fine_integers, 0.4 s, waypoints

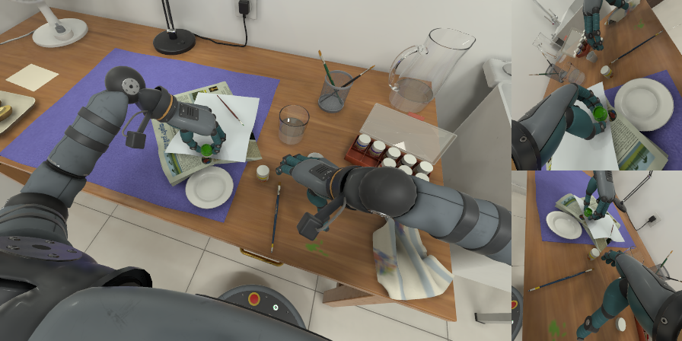R 350 0 827, 0 0 -100, 64 77 0, 96, tips 15 -30 113, 21 123 113, 4 123 114, -13 124 111, -28 118 91. L 411 253 820, 7 3 -100, -41 91 0, 22, tips 14 -28 124, 23 -66 126, 6 -64 125, -10 -42 59, -22 -40 53. Camera 119 23 1281, 50 17 -85, 32 -95 0
35013,-4,82710,10742,29493,-6,9600,1511,-2968,11269,2106,12260,11274,400,12335,11427,-1251,12391,11085,-2842,11805,9137,41139,25310,82015,-6406,29951,188,2246,1445,-2758,12443,2342,-6628,12578,591,-6380,12535,-1037,-4153,5868,-2184,-4038,5329

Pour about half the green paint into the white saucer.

35006,8,82716,10742,29494,-1,9600,1502,-2980,11227,2099,12308,11284,405,12338,11421,-1246,12408,11077,-2870,11951,8977,41140,25312,82021,-6407,29948,188,782,1475,-3423,12361,2274,-6156,12476,578,-6217,12504,-1043,-4162,5840,-2139,-4041,5377
